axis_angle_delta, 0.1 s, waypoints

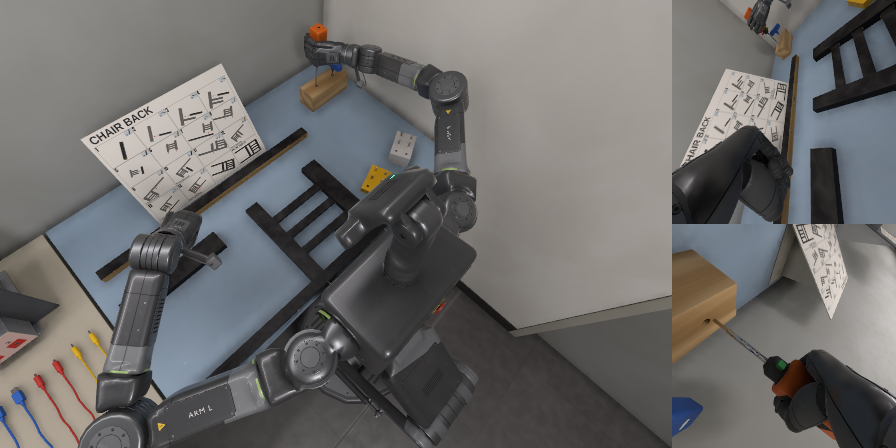R 761 -450 213, 96 -26 -10, 25 96 -9, 0, tips 17 38 121, 19 57 122, 5 43 119, -13 54 122, -27 59 108. L 478 238 151, 22 15 -97, -58 82 0, 0, tips 21 -44 80, 18 -47 124, 6 -43 75, -10 -40 66, -23 -39 60. Base. Camera 31 238 930, 26 -34 -90, -71 -70 7

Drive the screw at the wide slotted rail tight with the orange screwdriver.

right position: -1.1 -0.2 0.9; rotation: 0.77 0.35 -0.53 0.4; thumb: 0.2 3.2 -1.7; index: 0.1 -1.8 -0.6; middle: 0.0 -0.2 -0.1; little: 0.1 -0.3 -0.1
left position: -0.1 0.0 0.0; rotation: -0.99 0.07 -0.15 0.1; thumb: 0.0 -0.1 0.0; index: 0.0 0.0 0.0; middle: 0.0 0.0 0.0; ring: 0.0 0.0 0.0; little: 0.0 0.0 0.0
base: 0.1 0.0 0.0
